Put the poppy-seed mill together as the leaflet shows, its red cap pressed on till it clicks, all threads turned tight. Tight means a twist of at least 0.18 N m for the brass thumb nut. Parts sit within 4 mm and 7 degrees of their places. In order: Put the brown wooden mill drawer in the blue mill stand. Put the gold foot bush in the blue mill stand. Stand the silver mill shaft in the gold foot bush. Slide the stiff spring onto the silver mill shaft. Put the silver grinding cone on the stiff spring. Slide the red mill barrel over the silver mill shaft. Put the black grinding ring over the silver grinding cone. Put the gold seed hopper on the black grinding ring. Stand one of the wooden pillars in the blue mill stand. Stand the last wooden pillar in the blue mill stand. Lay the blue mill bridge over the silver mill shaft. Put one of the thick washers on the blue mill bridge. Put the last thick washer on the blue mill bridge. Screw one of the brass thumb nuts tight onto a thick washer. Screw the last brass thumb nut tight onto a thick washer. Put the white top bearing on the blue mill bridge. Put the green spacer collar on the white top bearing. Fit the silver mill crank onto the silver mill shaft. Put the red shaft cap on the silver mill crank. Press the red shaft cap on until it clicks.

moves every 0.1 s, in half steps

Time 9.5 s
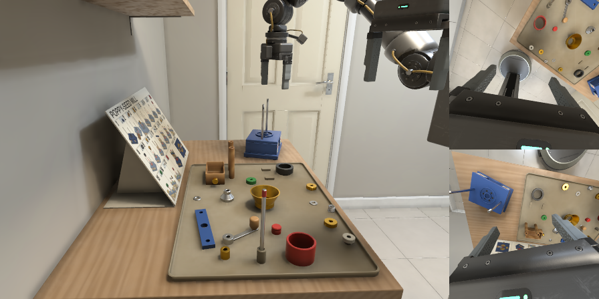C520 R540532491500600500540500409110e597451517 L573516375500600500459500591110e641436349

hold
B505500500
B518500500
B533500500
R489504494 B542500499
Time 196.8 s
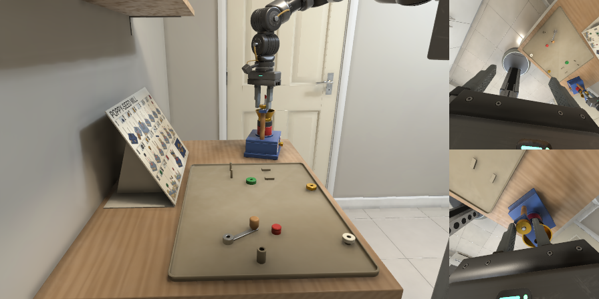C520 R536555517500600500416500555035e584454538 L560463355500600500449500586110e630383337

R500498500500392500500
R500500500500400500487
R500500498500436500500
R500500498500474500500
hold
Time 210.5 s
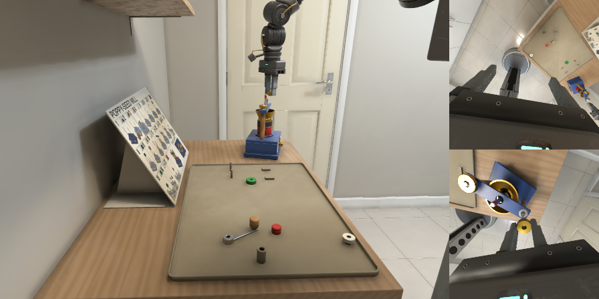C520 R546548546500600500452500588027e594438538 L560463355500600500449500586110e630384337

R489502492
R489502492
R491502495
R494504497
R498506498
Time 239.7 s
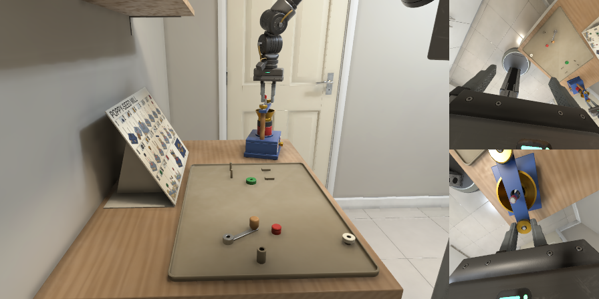C520 R544555545500600500405500532027e585438535 L560463355500600500449500586110e630383337

R500500500500588500500e515514508
R500500500500610500500
R500500500500610500500
R500500500500610500500
R500500500500610500500e515514508
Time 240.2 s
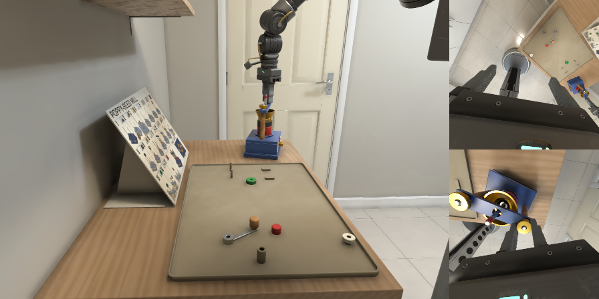C520 R544555545500600500473500596027e588441537 L560463355500600500449500586110e630384337

R500500500500612500500
R500500500500612500500
R500500500500610500500e513518508
R500500500500610500500
R500500500500610500500
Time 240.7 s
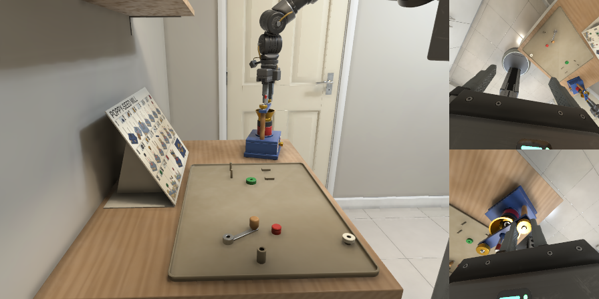C520 R544555545500600500566500575027e591445539 L560463355500600500449500586110e630384337

R500500500500610500500
R500500500500610500500e509516505
R500500500500608500500
R500500500500610500500e509520505
R500500500500610500500
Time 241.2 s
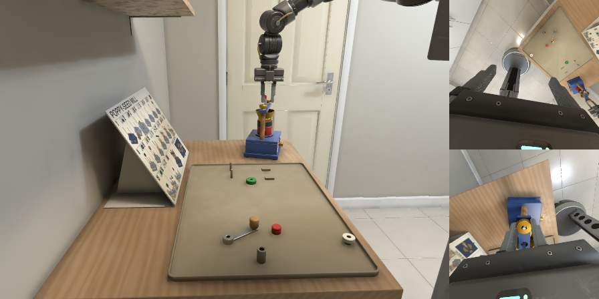C520 R544555545500600500599500485027e594449540 L560463355500600500449500586110e630383337

R500500500500610500500
R500500500500610500500e511522506
R500500500500610500500
R500500500500610500500
R500500500500610500500
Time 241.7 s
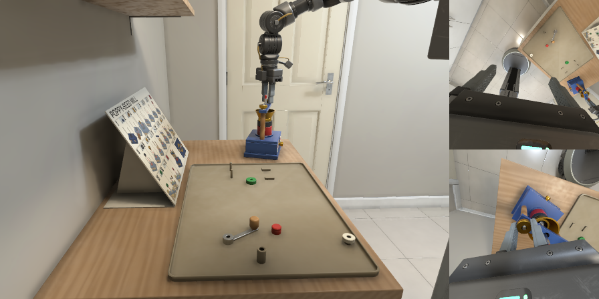C520 R544555545500600500541500409027e596454542 L560463355500600500449500586110e630383337

R500500500500612500500
R500500500500610500500e510520503
R500500500500606500500
R500500500500570500500
hold
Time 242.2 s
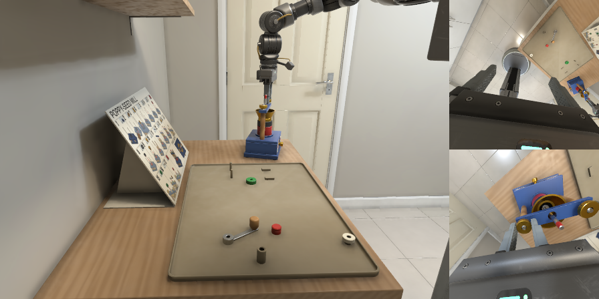C520 R543555545500600500465500406029e598458542 L560463355500600500449500586110e630384337

hold
hold
R500500500500538500500
R500500500500568500500
R500500500500554500500
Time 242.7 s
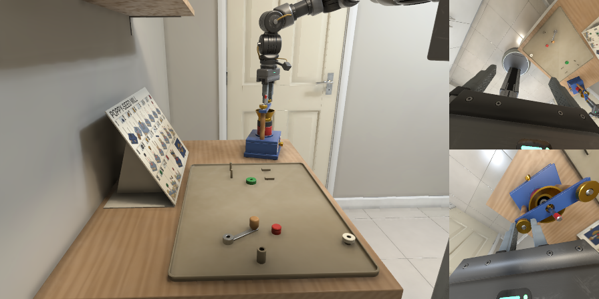C520 R543555545500600500439500420028e598459542 L560463355500600500449500586110e630384337

hold
hold
hold
R502500498500502500510
hold
hold
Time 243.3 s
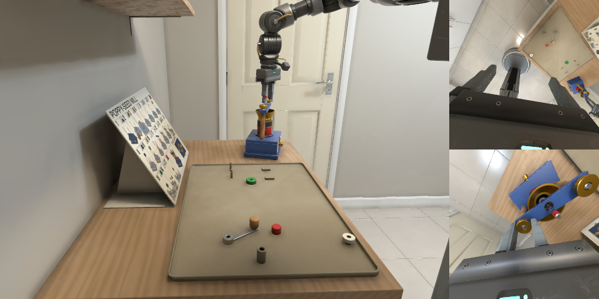C520 R544555545500600500436500423036e598459542 L560463355500600500449500586110e630384337

hold
R500484500
R500460498500496500500
R502442490500486502500e512464500
R502438476500476502500e510446498
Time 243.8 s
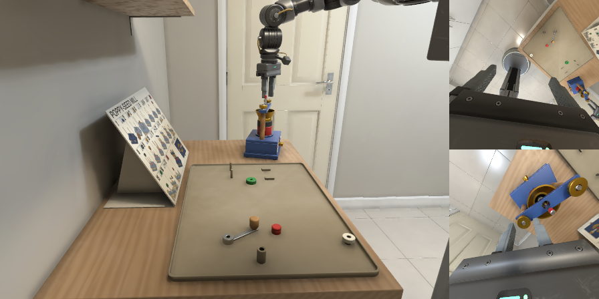C520 R544548544500600500439500421038e600456543 L560463355500600500449500586110e630383337

R503448456502468500500e503442494
R504468436502464500500e497460493
R504490420500462502500
R504510408499462504500
R505522402499462504500
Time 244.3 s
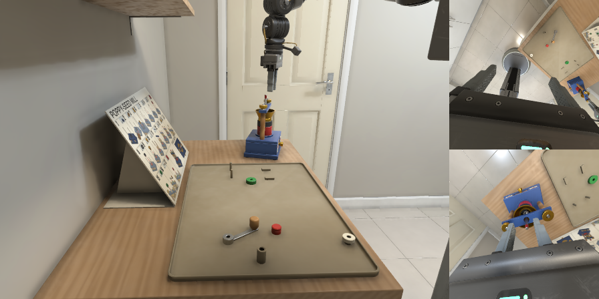C520 R545542527498600501467500406038e600447541 L560463355500600500449500586110e630383337

R506532398499462504500
R506538396500464502500
R506544396500466502500
R506546398499468504500
R505548400499468504500
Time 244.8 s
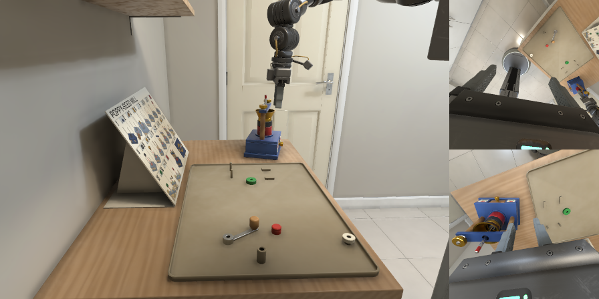C520 R546552500494600500499500400038e586453539 L560463355500600500449500586110e630383337

R507546400499468504503
R508546398499470504500
R510544396500470502500
R510542394500470500500
R510538394500468502500
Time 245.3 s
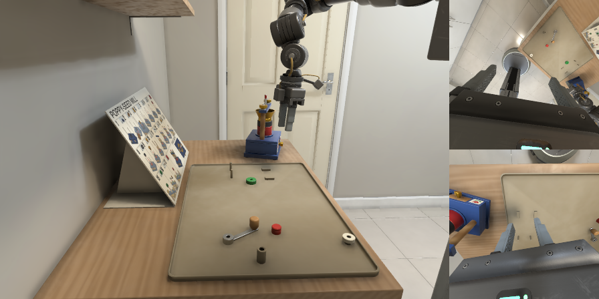C520 R548564473492600498527500404041e563467528 L560463355500600500449500586110e630383337

R512536395500468502500
R514534393498470500500e415560410
R516532393500470500500
R516528393500470500500
R519528390500470498500e430550378
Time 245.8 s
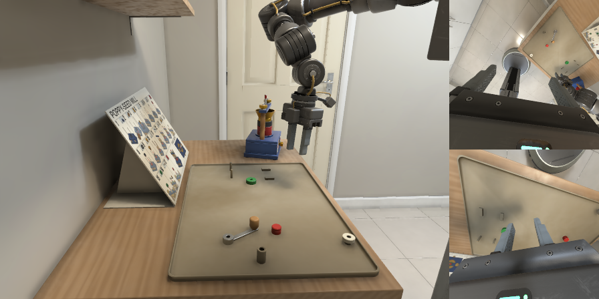C520 R552573445493600495553500415041e541483503 L560463355500600500449500586110e630383337

R521524392500472498500e432528364
R521520390502472498500e434512352
R523514390503472496500e447502346
R525512392503472496500e464502351
R527512393505470497500e476502351
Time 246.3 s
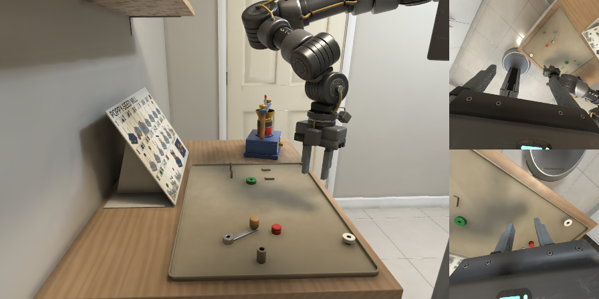C520 R557578417496600496573500432041e526487465 L560463355500600500449500586110e630383337

R527514393505470497500e488498354
R524516394502468498500e500500368
R526518397502464498500
R522522408502462498500
R520526424502462498500
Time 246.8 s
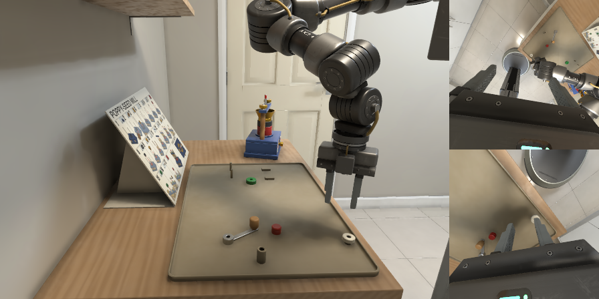C520 R564583389499600499590500457041e527489432 L560463355500600500449500586110e630383337

R512526451502468498500
R506520475502476500500
R501514492500484500500
hold
R500502500
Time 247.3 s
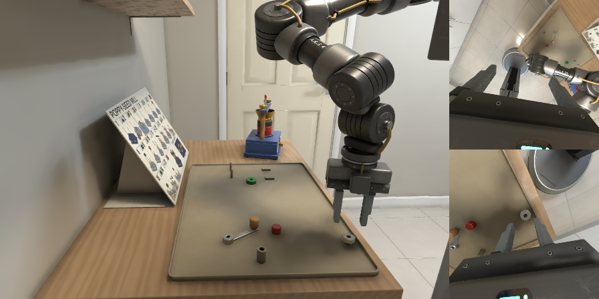C520 R565588383500600500597500476041e530492425 L560463355500600500449500586110e630383337

hold
hold
R506518501
R510538503
R508548503
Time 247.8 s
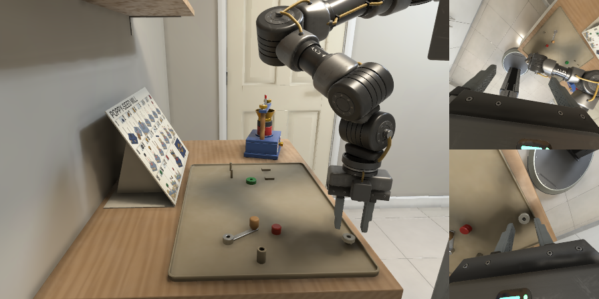C520 R566593383500600500597500475041e531496425 L560463355500600500449500586110e630383337

R504544503
R502532502
R500518500
R500508500
hold
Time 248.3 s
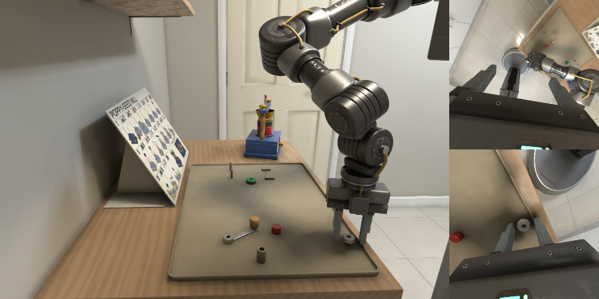C520 R567599383500600500597500475041e533501425 L560463355500600500449500586110e630383337

hold
R500500500500498500472
hold
R500500500500500500500
hold
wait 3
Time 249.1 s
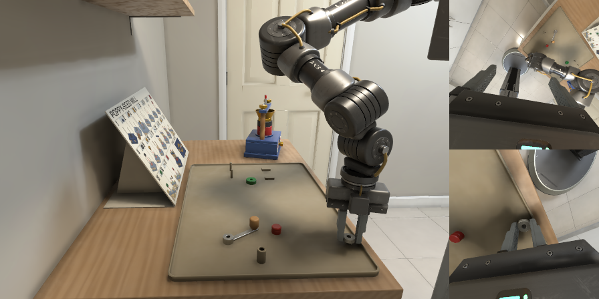C520 R567599383500600500597500476025e533501425 L560463355500600500449500586110e630383337

hold
R499482508500498500500e491484505
R497466522498498500500e483472518
R491456547494496501500
R485456575491496503500
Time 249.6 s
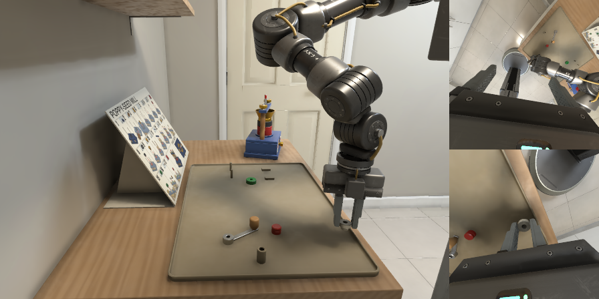C520 R565592390499600497598500478025e530496430 L560463355500600500449500586110e630384337

R482456592490496502500
R481456600490496502500
R481456600490496502500
R481458600490496500500e505460653
R481460600490498500500e522458663
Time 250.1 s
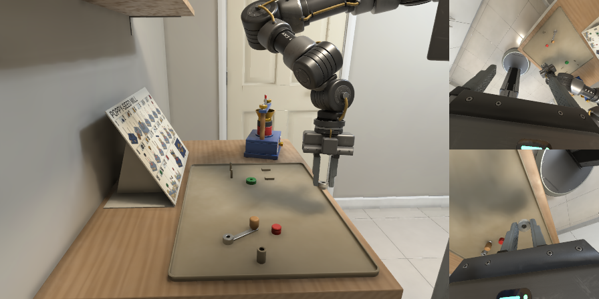C520 R560581416498599487598500481025e526487465 L560463355500600500449500586110e630384337

R481462600490498502500e541460670
R480462602488498502500e564456678
R480460602490496502500
R480460602491496503500
R480460602492498501500
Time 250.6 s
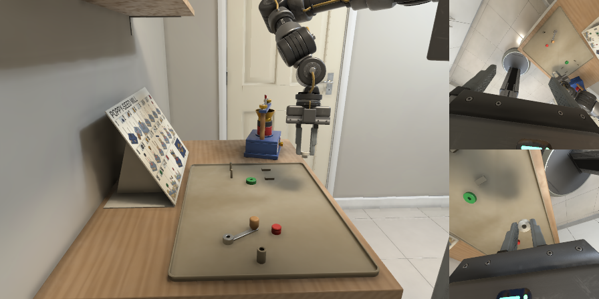C520 R555570443496598478599500484025e544475509 L560463356500600500449500586110e630384337

R478460602494498501500
R481460600496496501500
R481460600498496502500
R482460604498496500500
R482458604
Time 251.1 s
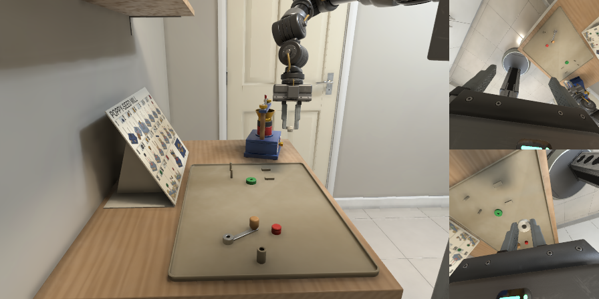C520 R550560469497597474599500487025e574464534 L560463355500600500449500586110e630384337

R482458604504496499500e587484538
R482458603508496499500
R480458602510496500500
R480458604512496498500
R482458604516494498500
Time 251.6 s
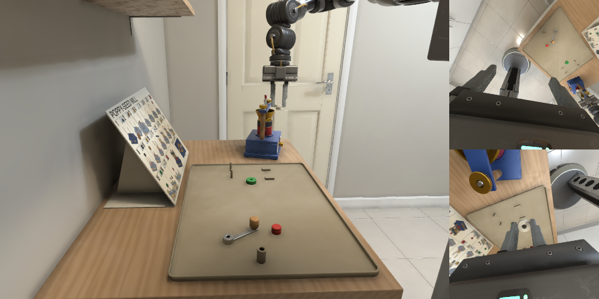C520 R545548497498598481600500491025e593459541 L560463355500600500449500586110e630384337

R484458605518494499500e516468500
R484460605518494499500e507450497
R482464604520494499500e499442494
R481470596518494499500e491444491
R487488571514494500500e489460490
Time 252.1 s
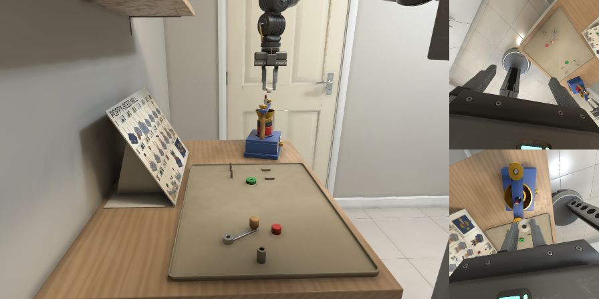C520 R541539523500600496600500496025e595447540 L561463355500600500449500586110e630383337

R491502545510494500500
R496506524
hold
hold
hold
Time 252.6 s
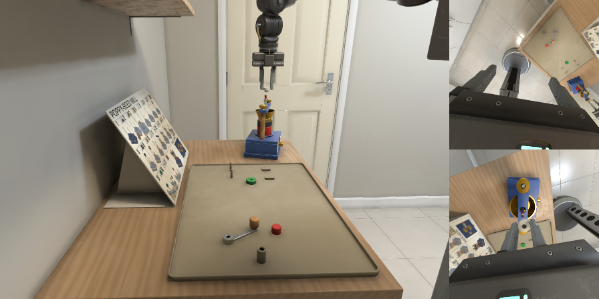C520 R540540528500600500600500498025e594445540 L560463355500600500449500586110e630383337

hold
hold
R499502504
R498502510
R500502512
R500504512
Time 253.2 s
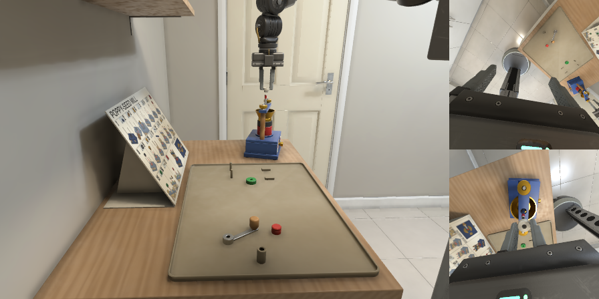C520 R540540529500600500600500498025e594445540 L560463355500600500449500586110e630383337

R500504510
R499504504
R500506502
R500510500
R500512500
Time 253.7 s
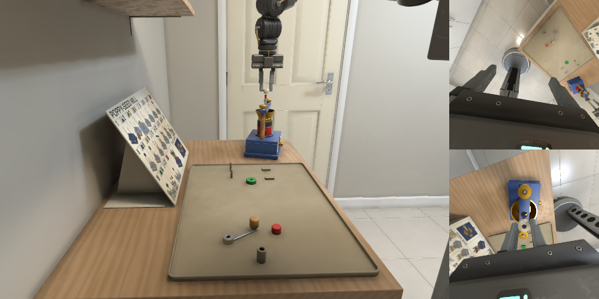C520 R540542531500600500600500498025e593445540 L560463355500600500449500586110e630383337

R500512500
hold
R500502498
hold
hold
R502522498
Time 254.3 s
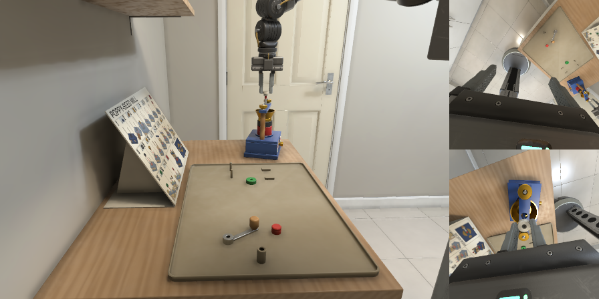C520 R540544531500600500600500498025e593446540 L560463355500600500449500586110e630383337

R502544500
R502552500
R500548500
R500532500
R500516500
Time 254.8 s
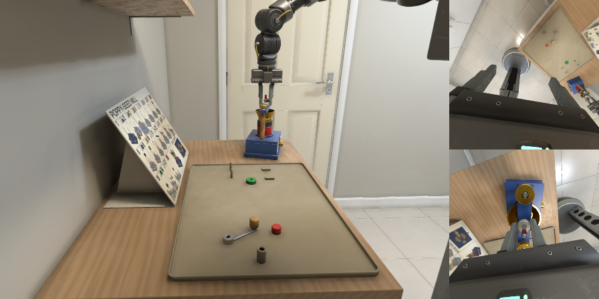C520 R540555531501600500600499498025e589449539 L560463355500600500449500586110e630383337

hold
hold
hold
hold
R500500500502500500510
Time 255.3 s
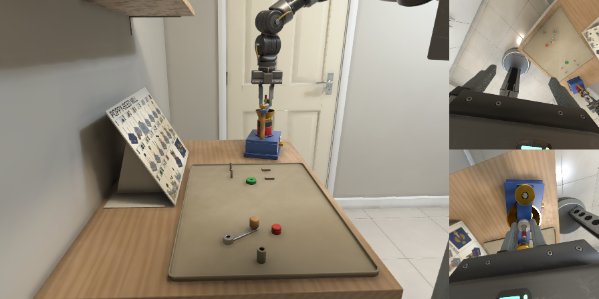C520 R540556531500600500600500498025e588449539 L560463355500600500449500586110e630383337

R500500500502500500509
hold
hold
R502496500
R502476500
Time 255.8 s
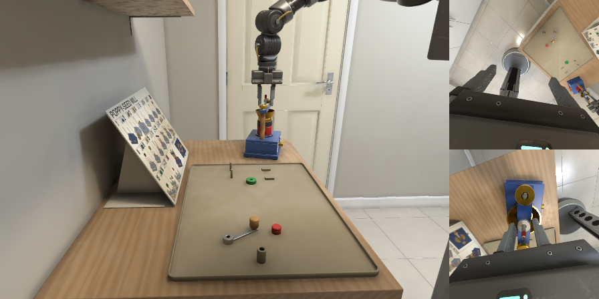C520 R540555531500600500600500498034e588449539 L560463355500600500449500586110e630383337

R500454498500498502500
R501450494502490500500
R500462484504480501500
R499478465506472501500
R496492447508466501503e488510498
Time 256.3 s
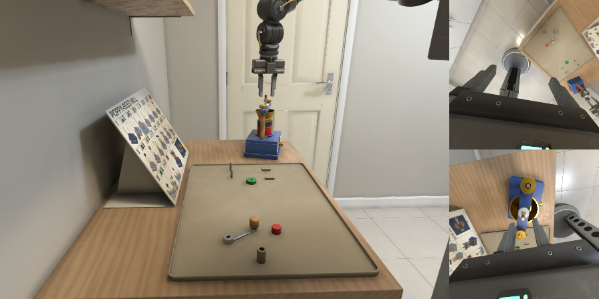C520 R540546526499600504599501514034e591445539 L561463355500600500449500586110e630383337

R492504430508462499500
R490514418508462501505
R490528409508462501500
R486538405508464503500
R481548402508466503500
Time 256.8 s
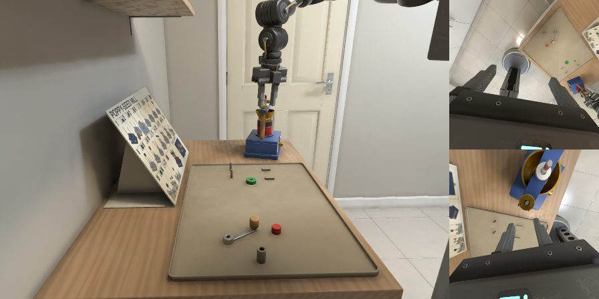C520 R536552503495599510589500547039e579453536 L560463355500600500449500586110e630383337

R478556404506468503505
R478564408506470503500
R475566411505472505500
R477566413505476505500
R477568413505476505500
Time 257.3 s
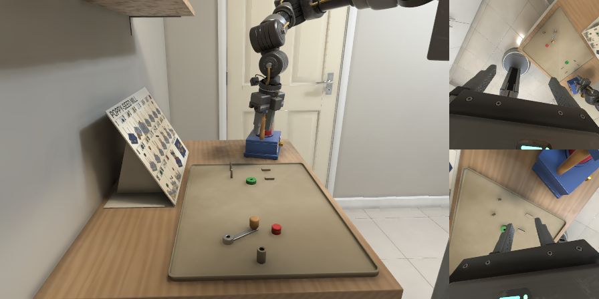C520 R530569480488598513574500567044e558472523 L560463355500600500449500586110e630383337

R475570415505476505500
R474570417505474507503
R474570419503470507500e456560431
R477566424503468507500e466556434
R482546447503474507500
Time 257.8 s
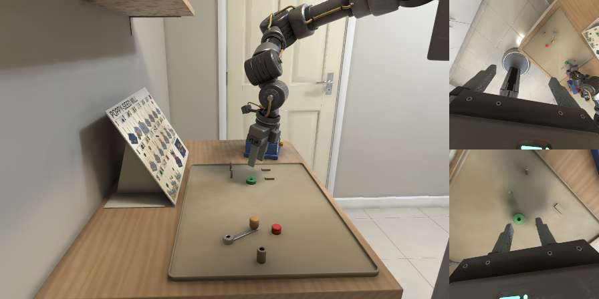C520 R523587459480597513554500584047e545490505 L560463355500600500449500586110e630383337

R492528472503480505500
R498510490501488504500
hold
hold
hold
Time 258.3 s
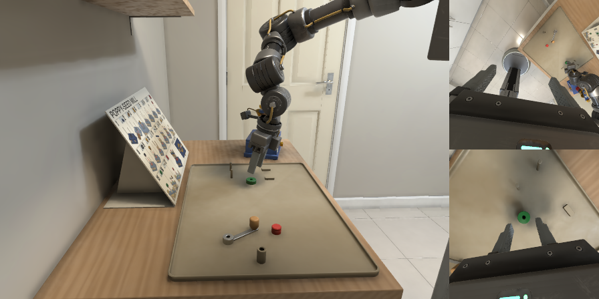C520 R523589457477597513548500588047e544493502 L561463355500600500449500586110e630383337

R493518503
R489536506
R489546506
R489542506
R493532505
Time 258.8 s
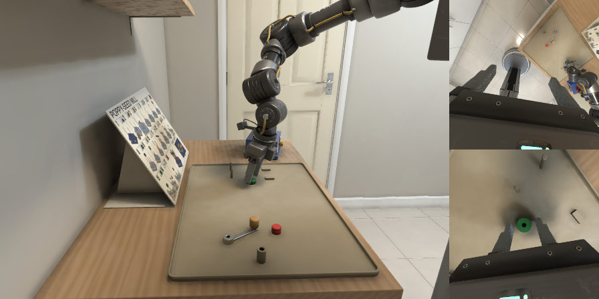C520 R520599458477597513548500588047e545497501 L560463355500600500449500586110e630383337

R496518501
hold
hold
hold
R500500500500500500472
hold
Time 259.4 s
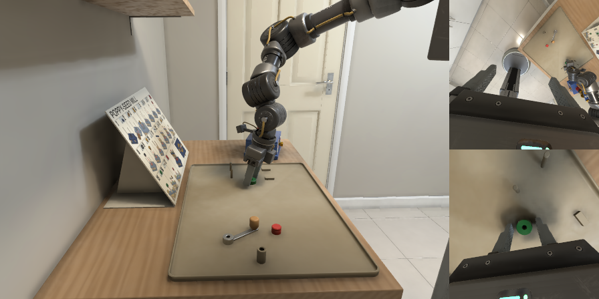C520 R520600458477597513548500588047e545498501 L560463355500600500449500586110e630383337

hold
hold
hold
hold
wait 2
R503472505
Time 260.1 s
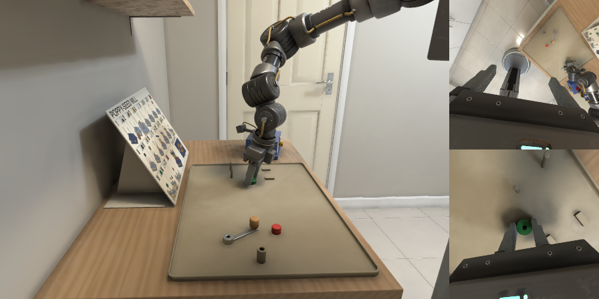C520 R520600458477597512548500588031e545498501 L560463355500600500449500586110e630383337

R506442513500498500500
R512420530500496500500
R517414549500494500500
R523414564
R526418569500496498500
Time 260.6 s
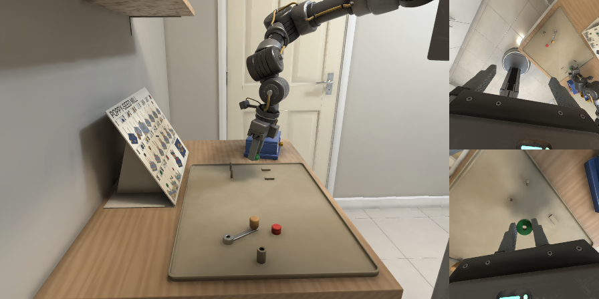C520 R523581468476596512545500589031e550484513 L560463355500600500449500586110e630384337

R527424573500496498500
R527428575500496498500
R527428577500496500500
R529430577500496500500
R530432580500496500500
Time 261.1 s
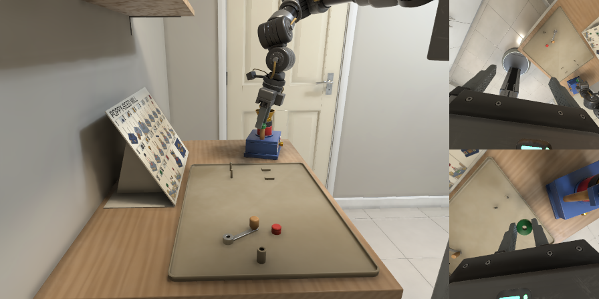C520 R530562488477597511542500591031e566464530 L560463355500600500449500586110e630384337

R530434580500496500500e592422546
R528434581500494500500
R528436583500494500500
R529440585500494500500
R529446587500494500500
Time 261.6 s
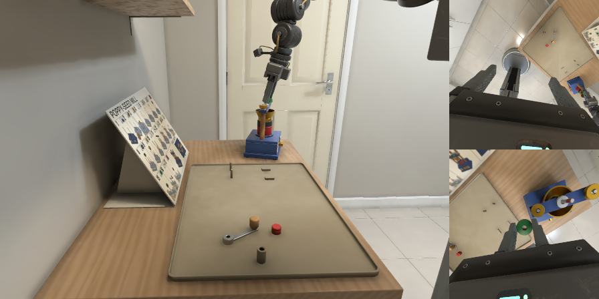C520 R538545509476597510537500593031e591444539 L560463355500600500449500586110e630384337

R527462589500490500500e590458510
R523478585500488500500e578476508
R516496565500488500500
R509508544500490500500
R503510521
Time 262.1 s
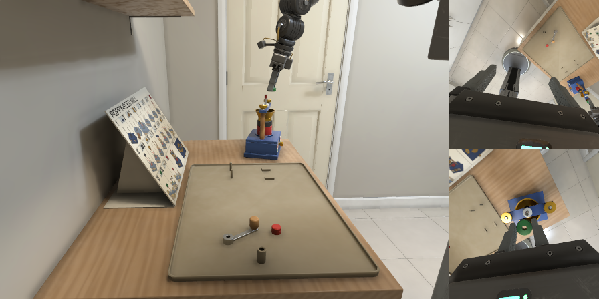C520 R543540528475597507528500596031e608438540 L561463355500600500449500586110e630383337

R499504506502498500500
hold
hold
R493500503
R485502506
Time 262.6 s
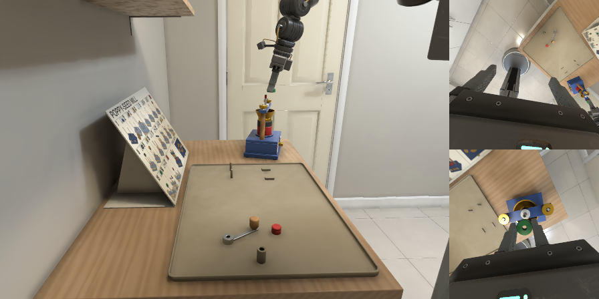C520 R543541529475597508527500596031e608438541 L560463355500600500449500586110e630383337

R480504509
R480504509
R485504506
R492506501
R498508500
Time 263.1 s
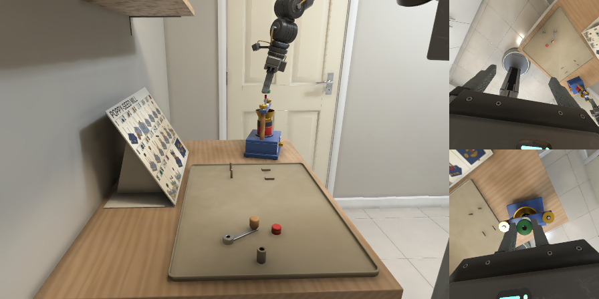C520 R538542531475597507527500596031e604439541 L560463355500600500449500586110e630383337

R502508500
R502510500
R500512500
hold
hold
